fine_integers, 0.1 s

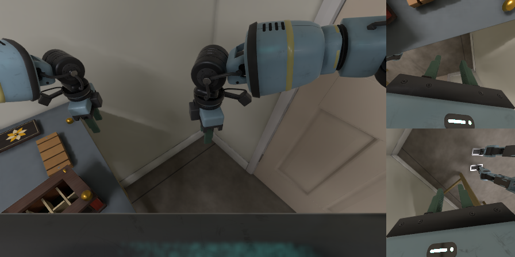R 426 -36 123, -1 0 -100, -98 -18 1, 35. L 508 319 77, 0 0 -100, 98 19 0, 46. Base. Head 0 50. Camera 93 0 541, 64 0 -76, 0 -100 0
42633,-3647,12295,24124,-20021,-79,3544,50751,31945,7671,-19950,-24254,-56,4629,0,0,0,-4,8711

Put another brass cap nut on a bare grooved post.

42643,-3664,12290,24125,-20023,-84,3544,52753,36743,7071,-19948,-24253,-58,4629,-3,2,0,25,8696
